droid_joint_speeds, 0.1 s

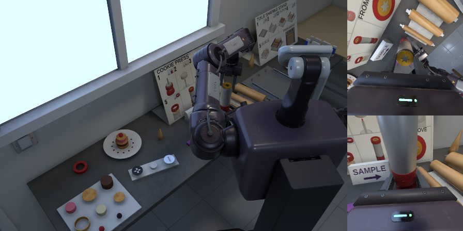R joints 48 28 -99 82 37 -23 -120, 613 9 42, 88 43 -21, 44 -90 0, 55. L joints 111 -7 -128 50 -71 41 -54, 607 7 202, 0 0 -100, -38 -93 0, 47. Torso joints 780. Base. Camera -514 390 1136, 71 -8 -70, -11 -99 -1

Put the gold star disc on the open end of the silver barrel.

[0.00, 0.00, 0.00, 0.00, 0.00, 0.00, 0.00, 0.61, -0.01, 0.01, -0.01, 0.00, 0.01, -0.01, 0.00, 0.63, 0.000, 0.000, 0.000, 0.00]
